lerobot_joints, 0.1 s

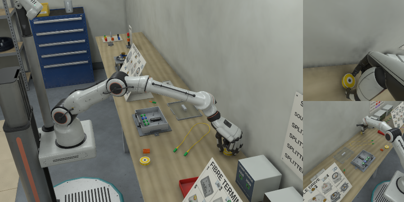R joints 25 53 51 -29 48 15, 818 -379 23, -1 0 -100, 73 -68 -1, 23, tips 21 35 176, 22 98 178, 9 61 99, -14 57 88, -30 57 79. Torso joints 405. Base. Camera 189 -1406 952, 21 85 -48, 97 -25 -4
{"j1.pos": 25.1, "j2.pos": 53.4, "j3.pos": 51.5, "j4.pos": -29.2, "j5.pos": 47.8, "j6.pos": 14.8, "grip.pos": 17, "thumb_x.pos": 21.3, "thumb_y.pos": 34.9, "thumb_z.pos": 176.2, "index_x.pos": 22.1, "index_y.pos": 97.6, "index_z.pos": 177.7, "middle_x.pos": 9.3, "middle_y.pos": 61.2, "middle_z.pos": 98.8, "ring_x.pos": -13.5, "ring_y.pos": 57.0, "ring_z.pos": 88.3, "little_x.pos": -29.8, "little_y.pos": 56.9, "little_z.pos": 78.9, "t1.pos": 404.7, "forward.pos": 0.0, "left.pos": 0.0, "turn_left.pos": 0.0}

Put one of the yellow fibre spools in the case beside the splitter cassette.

{"j1.pos": 25.1, "j2.pos": 53.4, "j3.pos": 51.5, "j4.pos": -29.2, "j5.pos": 47.9, "j6.pos": 14.8, "grip.pos": 6, "thumb_x.pos": 22.3, "thumb_y.pos": 44.4, "thumb_z.pos": 174.3, "index_x.pos": 22.9, "index_y.pos": 88.8, "index_z.pos": 175.7, "middle_x.pos": 9.3, "middle_y.pos": 61.1, "middle_z.pos": 94.8, "ring_x.pos": -14.5, "ring_y.pos": 57.5, "ring_z.pos": 84.3, "little_x.pos": -29.8, "little_y.pos": 57.8, "little_z.pos": 75.9, "t1.pos": 404.7, "forward.pos": 0.0, "left.pos": 0.1, "turn_left.pos": 0.0}
